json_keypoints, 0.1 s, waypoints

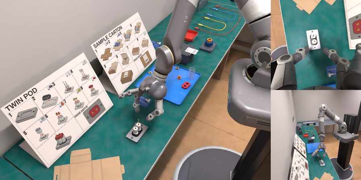R 474 84 99, 24 34 -91, 89 -45 7, 44, tips 0 -35 176, 30 124 157, 0 33 179, -30 124 157. Camera 289 750 880, 23 -69 -68, -95 -31 -1
{"arm": {"points": [445.0, 43.0, 207.8, 445.1, 98.0, 96.4, 502.3, 69.2, 100.8], "thumb": [0.0, -34.6, 176.0], "index": [30.3, 124.2, 157.1], "middle": [0.0, 32.9, 178.6], "ring": [-30.3, 124.3, 157.1]}}

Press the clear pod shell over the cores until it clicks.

{"arm": {"points": [417.7, -46.8, 220.7, 413.0, 8.6, 109.7, 471.5, -16.0, 113.1], "thumb": [0.0, -34.7, 176.0], "index": [30.3, 123.5, 157.6], "middle": [0.0, 33.0, 178.6], "ring": [-30.3, 124.2, 157.1]}}
